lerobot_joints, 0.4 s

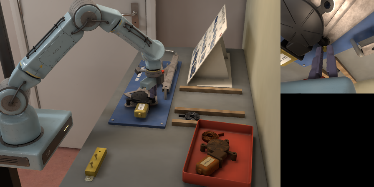R joints -22 42 13 92 -27 55 46, 540 285 53, 0 0 -100, 35 94 0, 9. Torso joints 571. Base. Camera 768 -1007 727, -19 87 -46, 98 20 -4
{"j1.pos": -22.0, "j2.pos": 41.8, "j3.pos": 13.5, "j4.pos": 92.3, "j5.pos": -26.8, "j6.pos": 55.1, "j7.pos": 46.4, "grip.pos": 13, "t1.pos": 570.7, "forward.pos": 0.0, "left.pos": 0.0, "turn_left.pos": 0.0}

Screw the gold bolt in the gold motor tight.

{"j1.pos": -27.6, "j2.pos": 41.2, "j3.pos": 4.4, "j4.pos": 92.3, "j5.pos": -18.4, "j6.pos": 54.3, "j7.pos": 74.1, "grip.pos": 0, "t1.pos": 570.7, "forward.pos": 0.0, "left.pos": 0.0, "turn_left.pos": 0.0}
